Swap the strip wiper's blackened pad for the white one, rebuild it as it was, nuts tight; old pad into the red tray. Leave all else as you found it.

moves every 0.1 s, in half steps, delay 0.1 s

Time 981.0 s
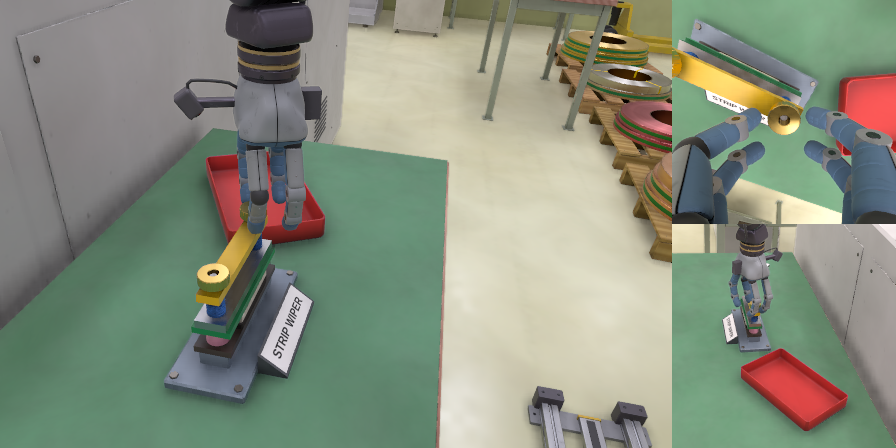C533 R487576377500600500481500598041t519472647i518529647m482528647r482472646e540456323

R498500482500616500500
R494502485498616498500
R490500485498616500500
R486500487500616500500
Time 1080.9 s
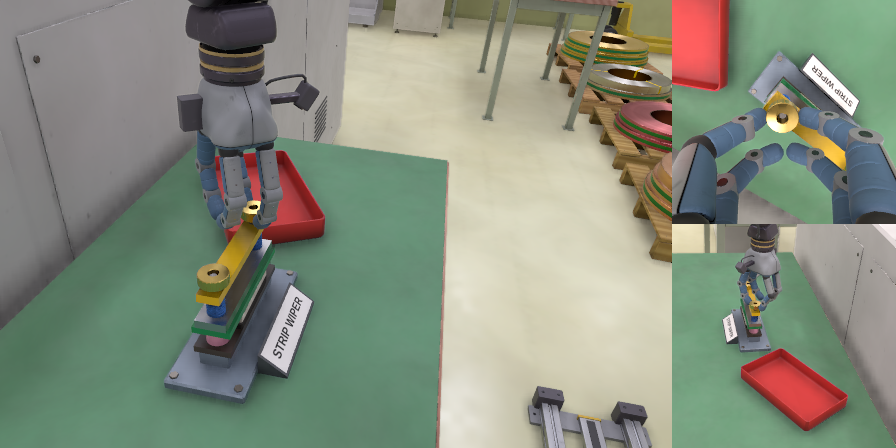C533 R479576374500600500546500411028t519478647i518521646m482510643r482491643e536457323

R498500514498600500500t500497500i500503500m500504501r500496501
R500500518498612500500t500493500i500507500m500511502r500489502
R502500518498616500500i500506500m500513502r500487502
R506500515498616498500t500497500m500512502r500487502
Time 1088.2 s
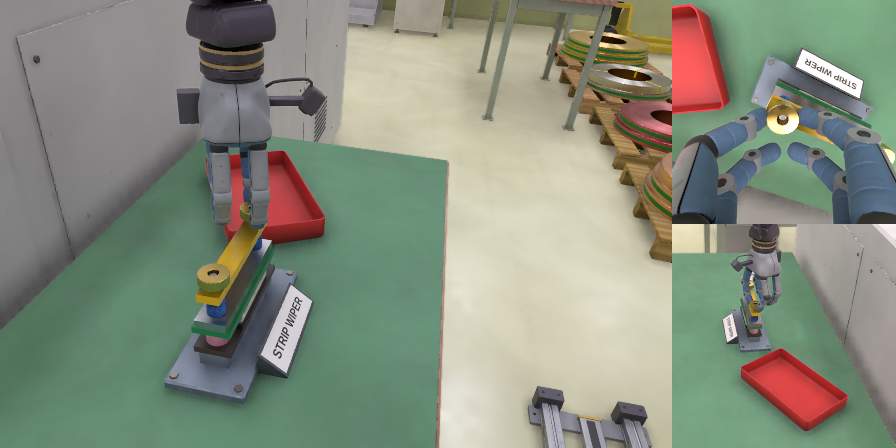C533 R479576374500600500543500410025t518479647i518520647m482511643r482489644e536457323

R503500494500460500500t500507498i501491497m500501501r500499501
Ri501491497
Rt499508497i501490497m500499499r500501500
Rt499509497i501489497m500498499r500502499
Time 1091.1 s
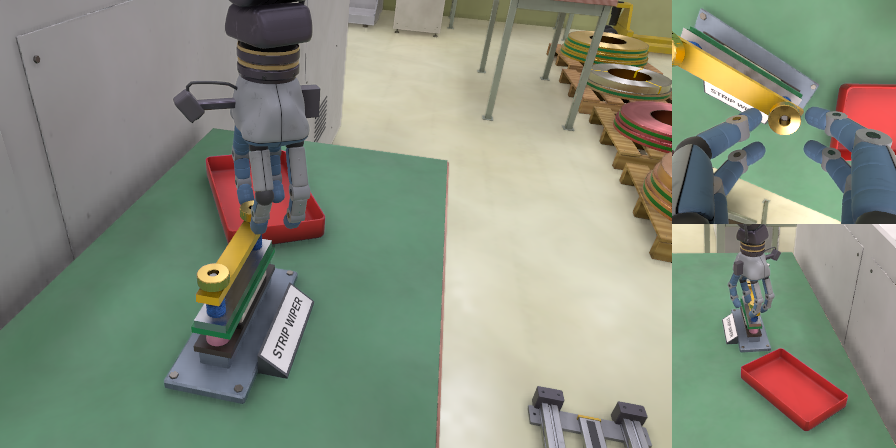C533 R487576377500600500462500593040t519472647i518528647m482528647r482473646e540456323

hold
Rt500503500i500498500m500498500r500501501
Rt500506500i500495500m500495500r500504501
Rr500505500
Rt500506500i500495500m500495500r500506500
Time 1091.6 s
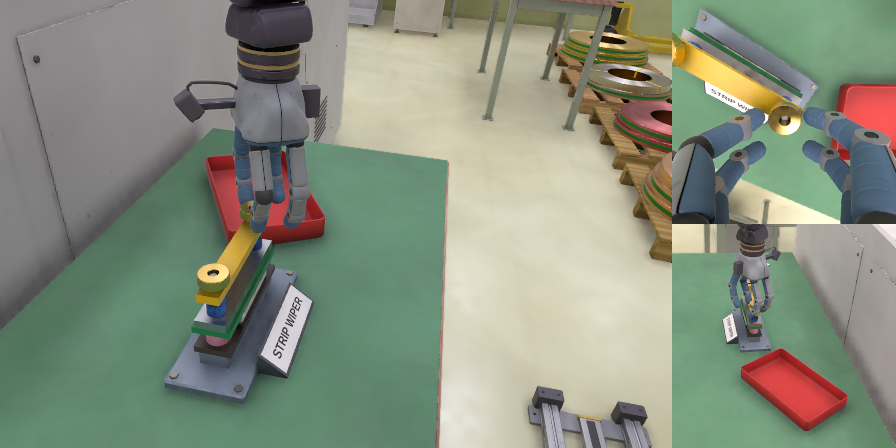C533 R487576377500600500462500593031t519477647i518524647m482524647r482475647e540456323

Rt500505500i500495500m500495500r500506500
Rt500501500i500498500m500498500r500502500
Rt500505498i500493498m500494498r500506498
Rt500508496i500488496m500490496r500510496
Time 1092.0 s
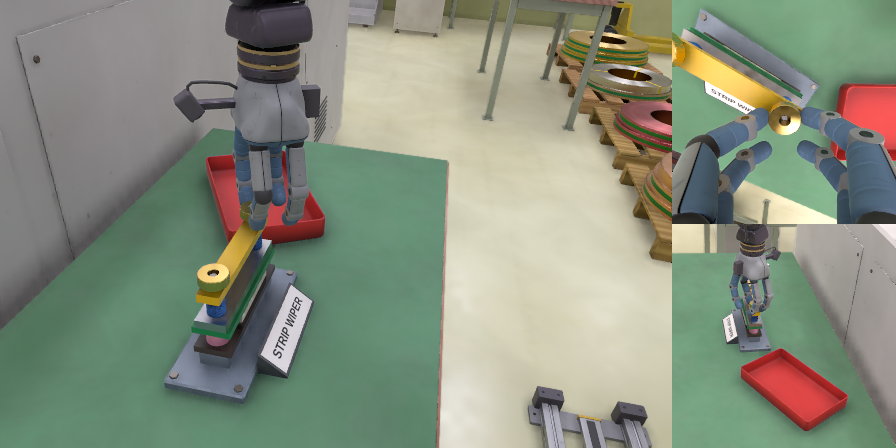C533 R487576377500600500462500593027t519479647i518523647m482520647r482480647e540456323

R500500502500498500500t500511496i500485495m500487495r500513495
R500500502500490500500
R498500504500478500500t500512497i500484495m500493498r500507498
R497500506500458500500t500512496i500484494
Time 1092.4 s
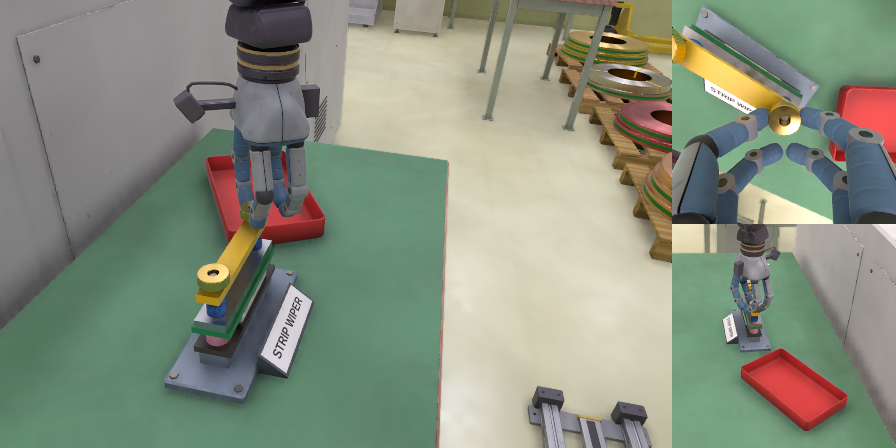C533 R487576378500600500456500590024t519481647i518521646m482508642r482492642e540456324

R495498509500440500500
R491500509500416500500t499509497i500489496m500503501r500497501
R487500510502396500500t499508497i500490497r500496501
R485500508502386500500t499507498i500491498m500505502r500495502
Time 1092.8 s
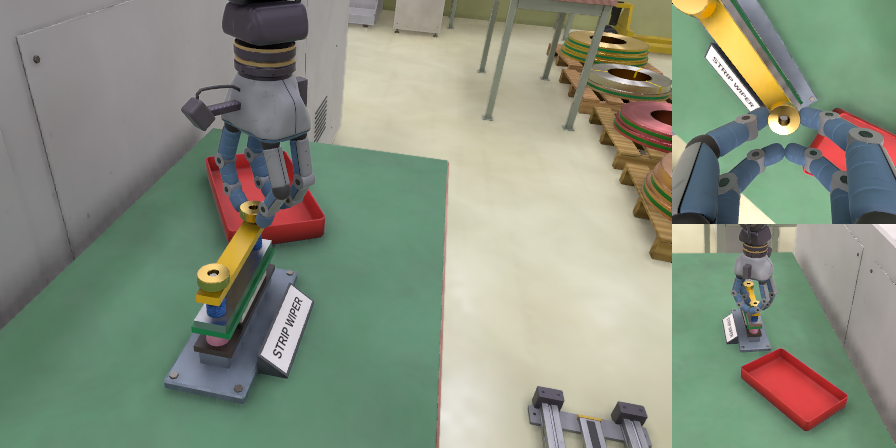C533 R485576379500600500415500553024t519481647i518521646m482509643r482491643e538457325

R485498508502384502500t499506498i500493498m500504502r500496502
R482500504500384502500t499507498i500491498m500501501r500499501
R482500500500384500500t499508497i500490497
R482500498502384500500i501491497
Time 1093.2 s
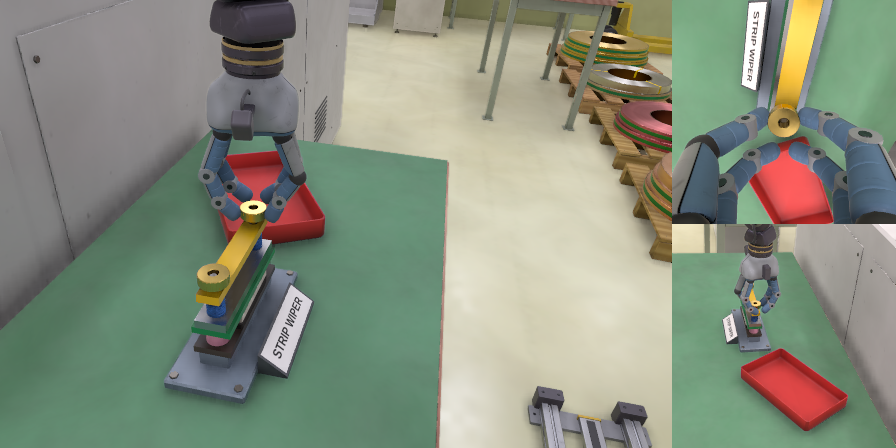C533 R482576380500600500403500476025t519480647i518521646m482511644r482488644e537458326

R483500494502384500500i501492498m500501500
R485498490502384502500t499507498i501493498r500499500
R486500485500384500500i501492498
R490498483500384502500t499506498i501494498m500502500r500497500
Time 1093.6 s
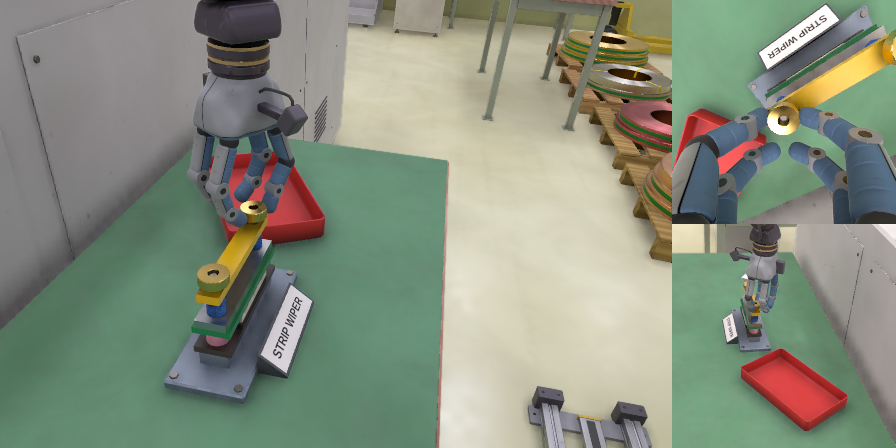C533 R480576378500600500450500413025t519480647i518520646m482512644r482488644e535458325

R492500483500384502500t499507498i501494498m500501500r500499500
R500500482502384500500t499508497i501492498m500499500r500501500
R500500482502388500500t499512496i501489496m500495498r500505498
R502500484500406500500t500513495i501486495m500493497r500507497
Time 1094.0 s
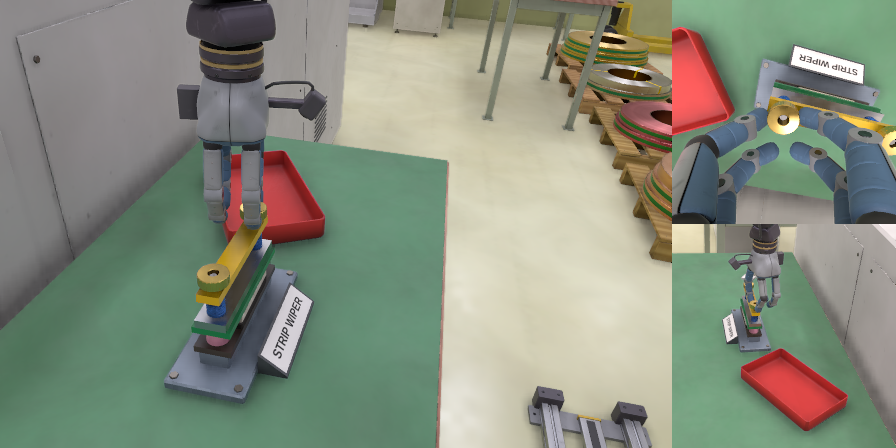C533 R479576375500600500528500404025t519480647i518520646m482512644r482488644e535457323

R505500487500430500500t500511496i501488496m500496498r500504498
R503500492500460500500t500512496i501487496m500498499r500502499
R502500498500484500500t499510497i501489497m500501501r500499501
Ri501489497r500500501
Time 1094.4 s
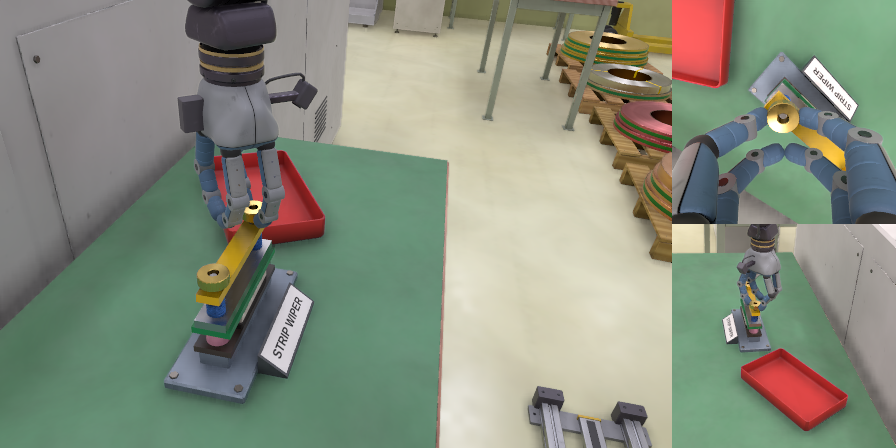C533 R480576373500600500558500418024t519480647i518520646m482508642r482492642e536457322

Ri501489497r500499501
Rt500508497i501492497
R500500500500506500500t500503499i500497499
R500500500500514500500t501500500i500501500
R498500502500528500500t500499500
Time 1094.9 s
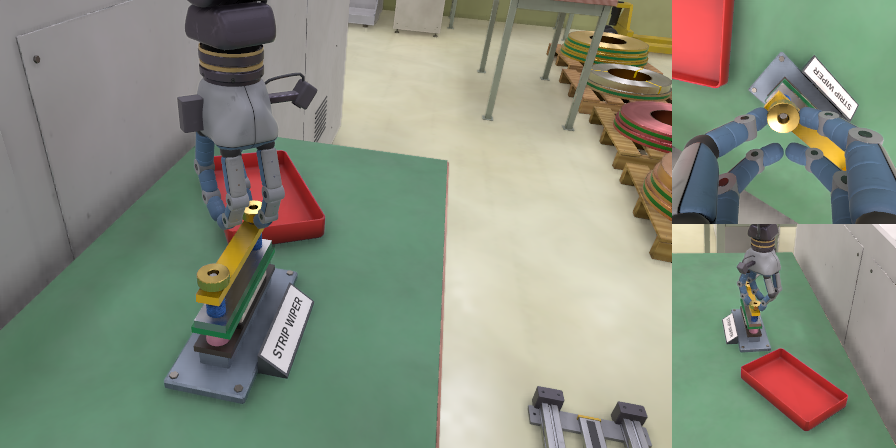C533 R479576373500600500556500417025t519479647i518521646m482509643r482491643e536457322

R497500506500544500500i500501500m500501500r500499500
R497500510498574500500t500500499i500501500m500502500r500498500
R498500514498600500500t500498500i500503500m500504500r500496500
R500500518498612500500t500494499i500507500m500511501r500489501
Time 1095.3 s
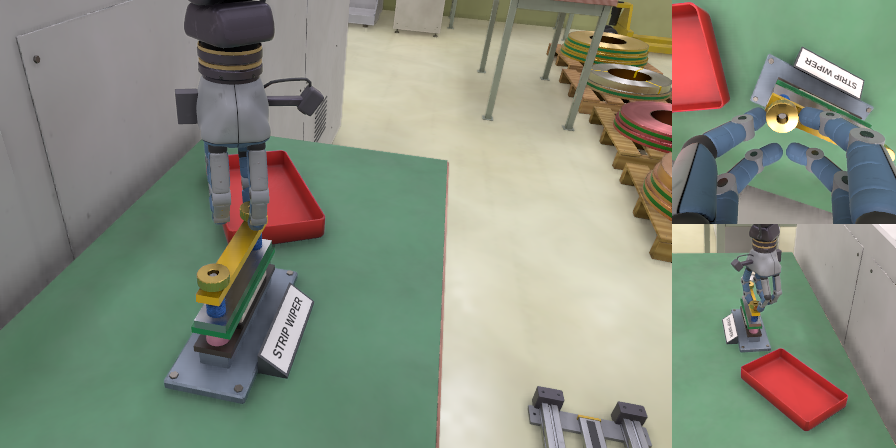C533 R479576375500600500519500402029t519477647i518522646m482510643r482490643e535457323

R502500518500614500500t499492499i500507500m500514502r500485502
R508500517500616500500t499495500i500504500m500514503r500486503
R510502515500616500500t500499500
R514502513498616500500m500506502r500495502
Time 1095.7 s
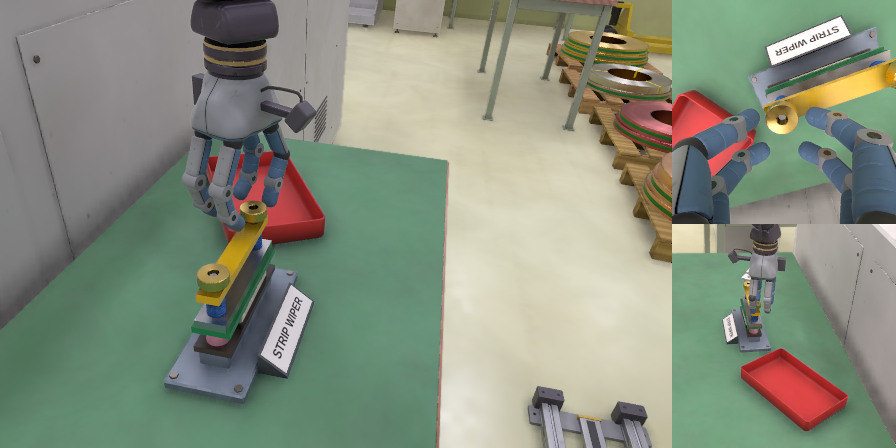C533 R480576378500600500443500418042t518470646i518528647m482524645r482476645e535458325

R513500509498616500500t500502500r500497501
R517498506498616498500
R517500504498616498500
R518502500500616500500
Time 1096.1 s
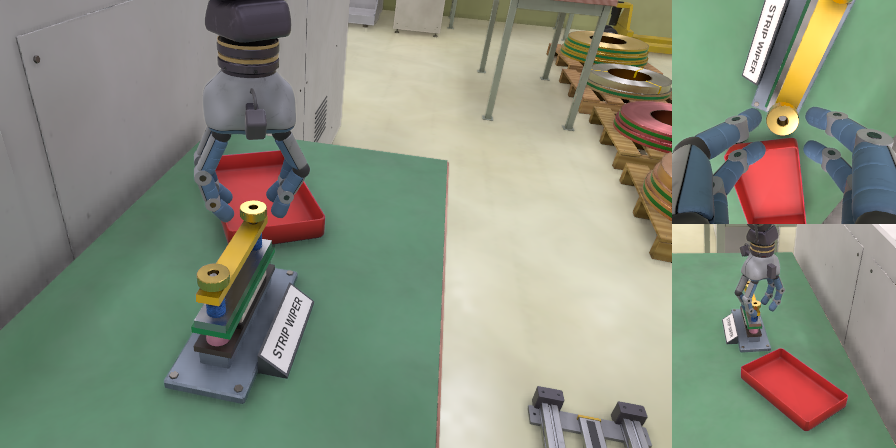C533 R483576380500600500400500496040t518472647i518528647m482527646r482472647e537458326

R518500496500616500500
R515500492500616500500
R513500490498616500500
R511500489498616500500
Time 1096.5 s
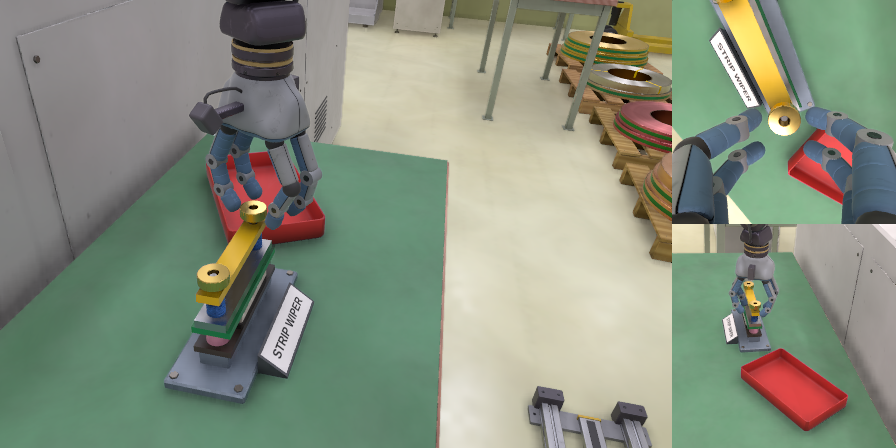C533 R486576379500600500428500570040t518472647i518528647m482528646r482472647e539456324

R509500487498616500500
R506502483500616498500
R502500482500616498500
R498500482498616500500
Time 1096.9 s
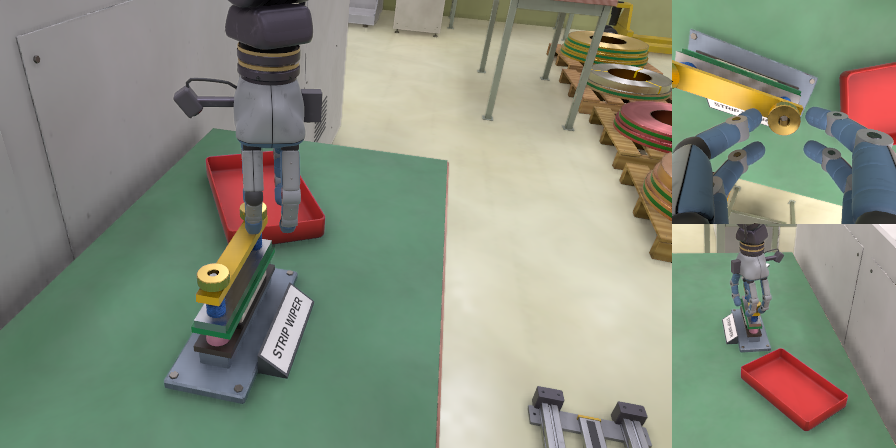C533 R488576376500600500501500600040t518472647i518528647m482528646r482472647e540455323

R496500482498616500500
R492500485500616500500
R488500487500616500500
R487500489500616500500
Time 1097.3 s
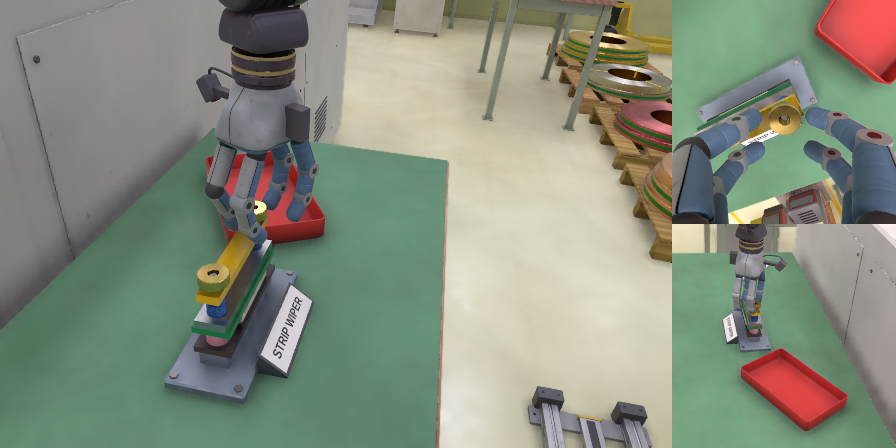C533 R487576373500600500566500575040t518472647i518528647m482528646r482472647e540455321

R485500492498616500500
R483500494498616500500
R482500498498616500500
R482500502500616500500
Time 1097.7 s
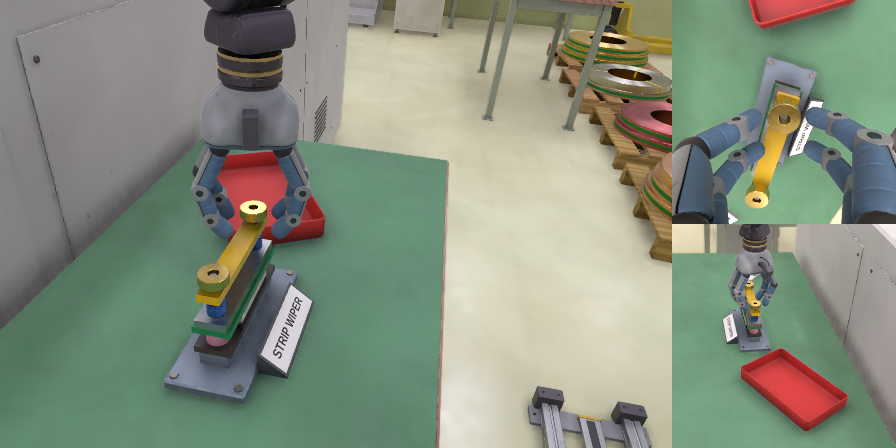C533 R483576371500600500600500493040t518472647i518528647m482528646r482472647e538455321

R484500504500608498500
R490500503500572500500
hold
hold
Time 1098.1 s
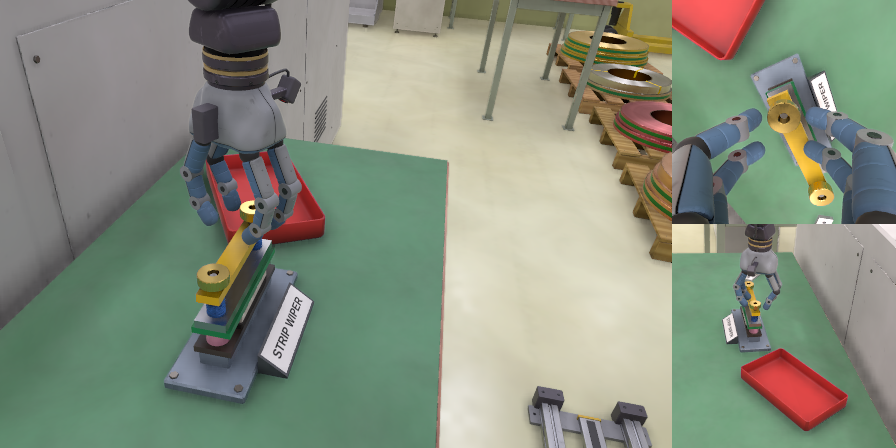C533 R481576372500600501583501444040t518472647i518528647m482528646r482472647e537456321

hold
Rt500502500i500498500m500498500r500502500
Rt500505500i500495500m500495500r500505500
Ri500492500
Rt500505500i500495500m500495500r500505500
Rt500505500i500495500m500495500r500505500
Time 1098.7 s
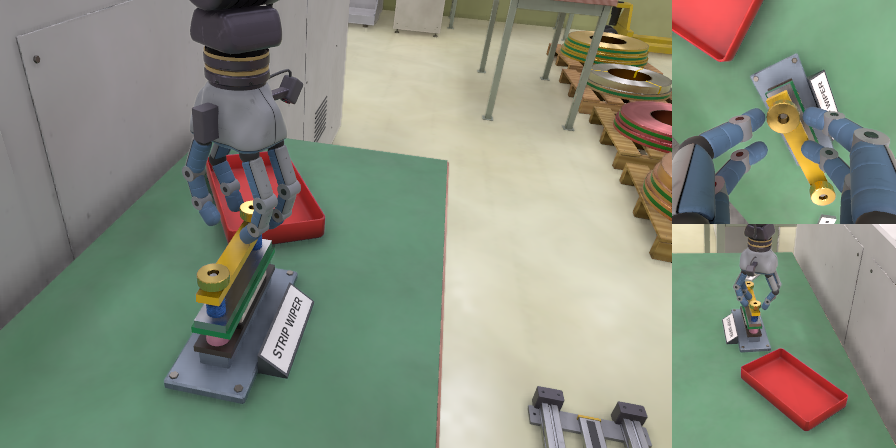C533 R481576372500600501583501445032t518476647i518524647m482524646r482476647e537456321

Rt500505500i500496500m500495500r500505500
Rt500503499i500494499m500495499r500505499
Rt500507497i500488496m500491496r500510496
Rt500511495i500483493m500486494r500514494
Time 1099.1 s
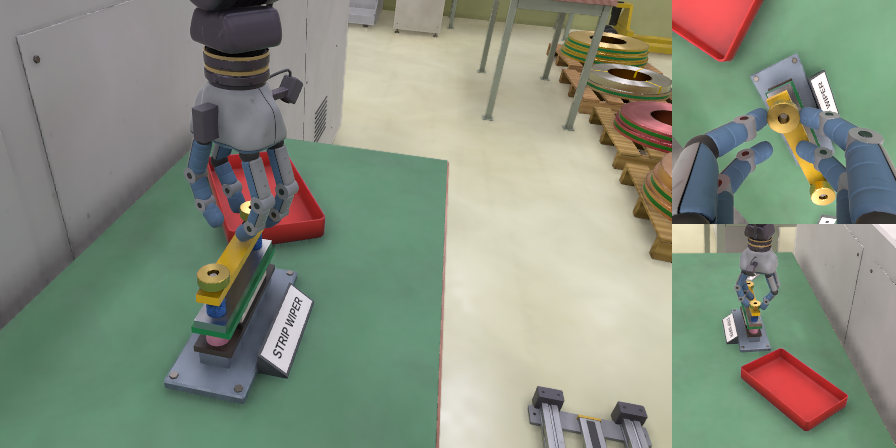C533 R481576372500600501583501445026t518479647i518521647m482519646r482481647e537456321

R502500500500492500500m500489495
R504500500500478500500t500512496i500482494m500492497r500508497
R506500497500458500500i500483494m500496499
R508498497500438500500m500497500
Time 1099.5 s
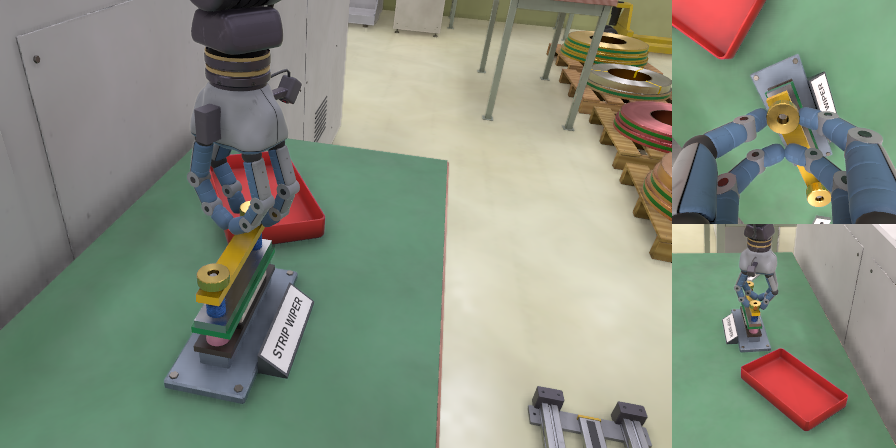C533 R481577372500600500587501451024t518480646i518520646m482507641r482493641e537456321

R512498499500414500500r500502500
R516500500500394500500
R516500502502384500500
R517500504502382500500t499510497i500485495m500501500r500501500
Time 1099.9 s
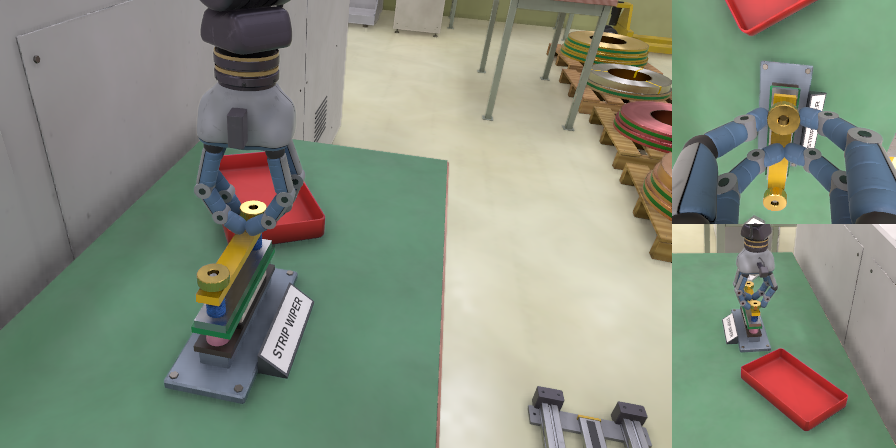C533 R484576372500600500599500514024t519480646i518520646m482507642r482493642e539455321

R515500508502380500500m500499500
R514500513500380500500i500484495
R510498515500380500500i500485495m500499500
R506500515500380500500t500509497i500486495m500501500r500499500
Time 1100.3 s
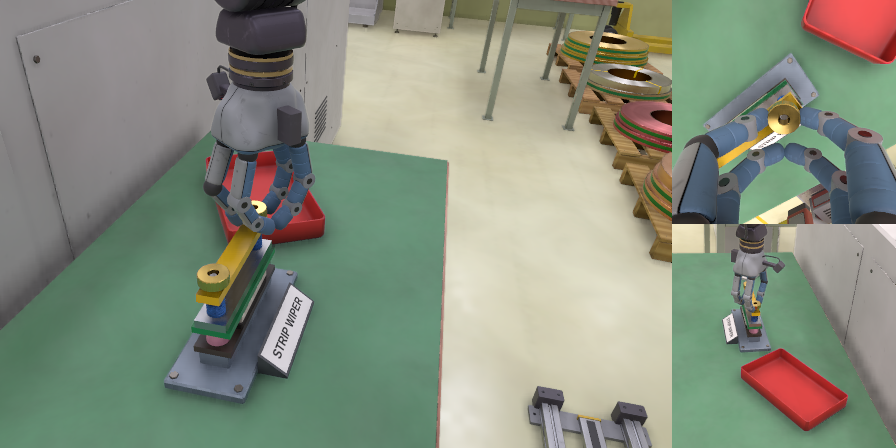C533 R487576374500600500557500582024t519480647i518520646m482507643r482493643e540455322

R506500515502380500500t500508498i501488497m500503501r500498501
R500500516500382502500t500506498i501489497m500504501r500496501
R500500516500382500500i501490497m500504501
R494500517500380500500t499505498i501491497m500504501r500496501
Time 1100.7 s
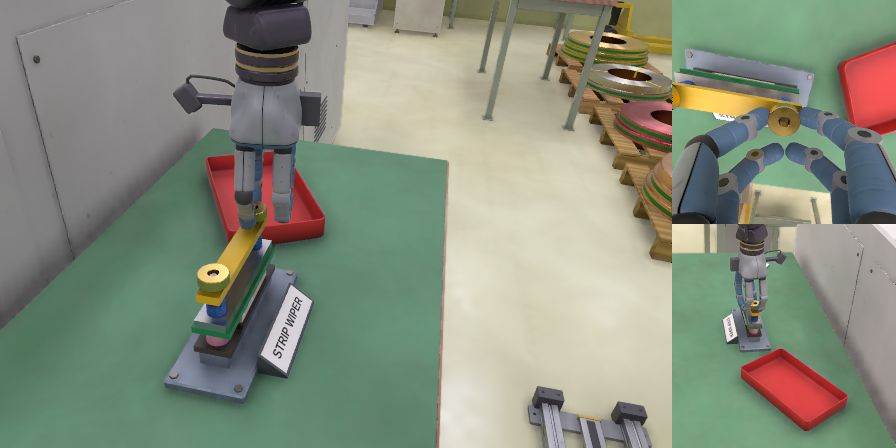C533 R487576377500600500478500598025t519480647i518521647m482510643r482491643e540456324

R489500513502380500500i501491497
R489500513502382500500t499507498i501488496m500499500r500501500
R485500510502382500500i501488497
R483500508500380500500i501489497
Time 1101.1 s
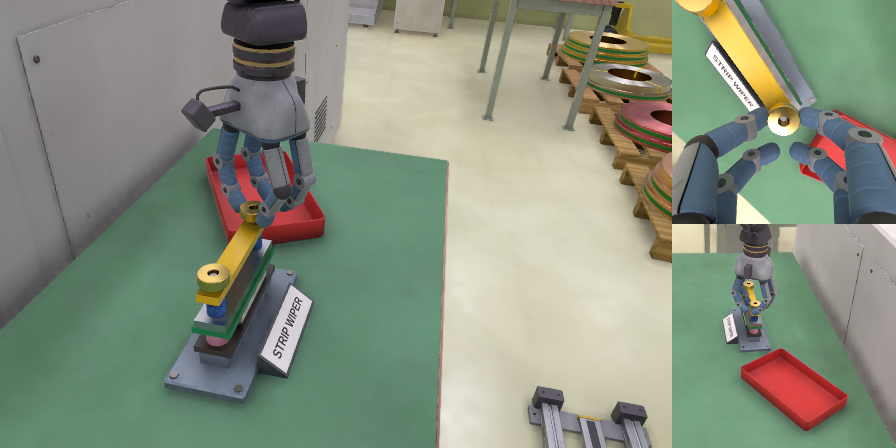C533 R485576379500600500413500550024t519480647i518520647m482512644r482488644e538457325

R482500502500380500500t499506498i501491497m500501500r500499500
R482500498500382502500t499505498i501492497m500502501r500497501
R484498498502382502500t499506498i501492498r500498501
R483500494502380500500t499506498i502494498m500503501r500497501
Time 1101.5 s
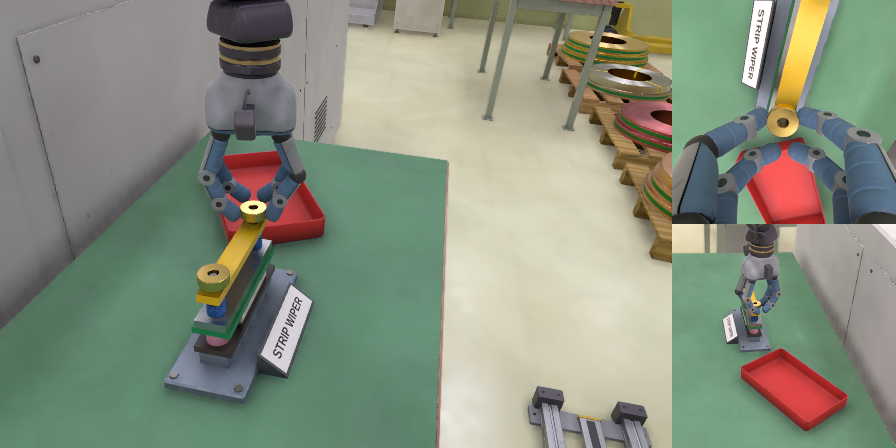C533 R482576380500600500405500470025t519479647i518520647m482512644r482488644e536458326

R485500490502380500500t499507498i502492498m500501500r500499500
R488500485500382500500t500508498i502490497m500498499r500502499
R492498483500382502500t500506498i502492498m500499500r500501500
R492500483502382502500t500508497i502491497m500498499r500502499
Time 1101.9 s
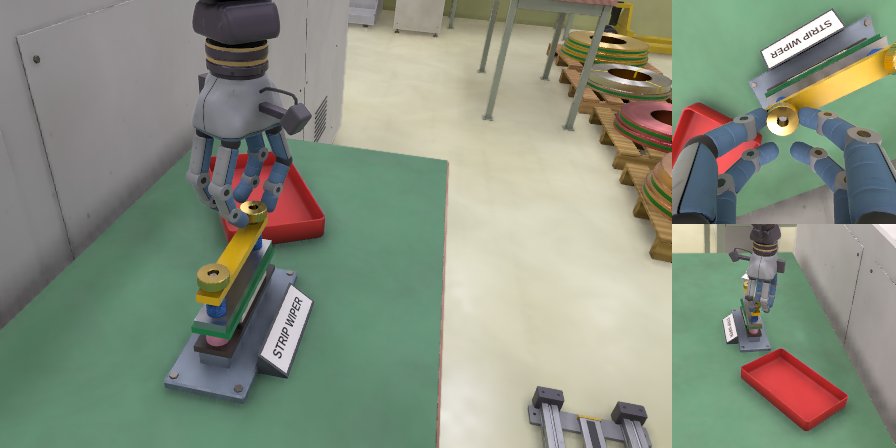C533 R479576378500600500458500409025t519479647i518520647m482513644r482488644e535458325

R498500482502382500500i502490496r500502499
R500500482502384500500t499509497i502489496m500498499
R504500485500404500500t499508498i502491497m500499500r500501500
R505500489500428500500i502490497
